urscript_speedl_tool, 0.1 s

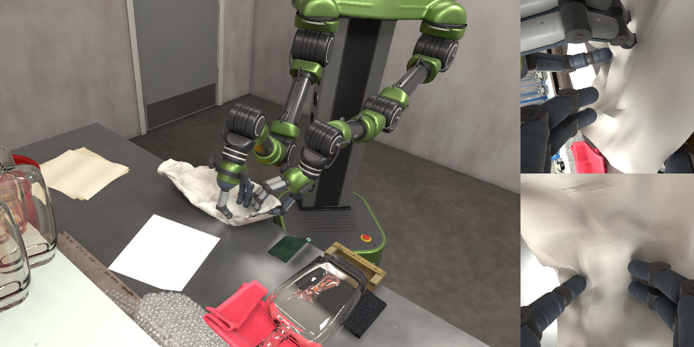R -19 622 781, 12 99 8, 56 -13 82, 40, tips 0 -29 146, 12 28 146, -12 28 147. L 45 595 749, -79 50 -36, 49 86 12, 18, tips 0 18 145, 12 -17 147, -12 -17 147. Camera 1403, 4 55 84, 100 -7 0

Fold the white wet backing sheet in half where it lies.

speedl(in_tool([0.000, 0.000, 0.000, 0.00, 0.00, 0.00]), a=5) # right
rq_move(171) # right
set_thumb([0.000, -0.011, 0.001]) # right
set_index([0.000, 0.000, 0.000]) # right
set_middle([0.000, 0.000, 0.000]) # right
speedl(in_tool([-0.003, 0.000, 0.003, -0.06, -0.03, 0.01]), a=5) # left
rq_move(219) # left
set_thumb([0.000, 0.000, 0.000]) # left
set_index([0.000, 0.000, 0.000]) # left
set_middle([0.000, 0.000, 0.000]) # left
